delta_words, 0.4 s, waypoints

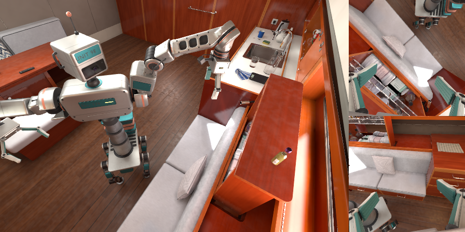R -668 703 383, 73 63 -27, -24 -13 -96, 144. L 197 508 633, -4 100 0, -7 0 100, 144. Camera 842, 2 76 65, 100 -3 0

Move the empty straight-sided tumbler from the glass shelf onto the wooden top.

R right 0 open 1 L right 67 down 51 away 60 tipaway 16 cw 24 tipright 7
